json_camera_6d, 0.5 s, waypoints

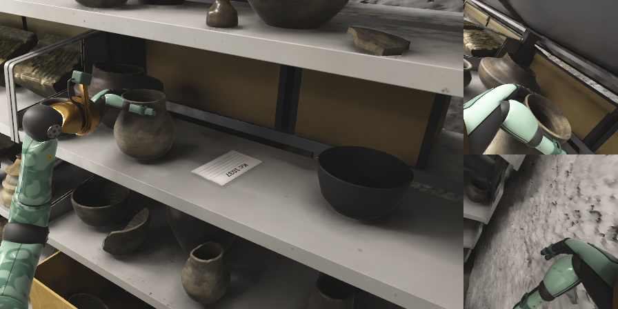R 193 356 237, -5 90 44, 98 -5 21, 81, tips 13 -10 103, 18 89 104, 3 90 105. L -165 -98 759, 90 1 43, 38 42 -82, 81, tips 12 8 104, 17 -87 104, 4 -86 106. Camera 1661, 5 -90 -44
{"right": {"position": [0.193, 0.356, 0.237], "rotation": [-0.215, -0.439, 0.872, 0.975, -0.051, 0.214], "gripper": 0.081, "thumb": [0.013, -0.010, 0.103], "index": [0.018, 0.089, 0.104], "middle": [0.003, 0.090, 0.105]}, "left": {"position": [-0.165, -0.098, 0.759], "rotation": [0.193, -0.907, -0.374, 0.385, 0.420, -0.822], "gripper": 0.081, "thumb": [0.012, 0.008, 0.104], "index": [0.017, -0.087, 0.104], "middle": [0.004, -0.086, 0.106]}}

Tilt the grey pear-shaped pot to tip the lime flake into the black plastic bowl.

{"right": {"position": [0.193, 0.355, 0.238], "rotation": [-0.215, -0.439, 0.873, 0.975, -0.051, 0.215], "gripper": 0.081, "thumb": [0.013, -0.010, 0.103], "index": [0.018, 0.089, 0.104], "middle": [0.003, 0.090, 0.105]}, "left": {"position": [-0.139, -0.115, 0.739], "rotation": [0.194, -0.897, -0.396, 0.259, 0.437, -0.861], "gripper": 0.065, "thumb": [0.013, -0.029, 0.106], "index": [0.017, -0.066, 0.108], "middle": [0.004, -0.072, 0.106]}}
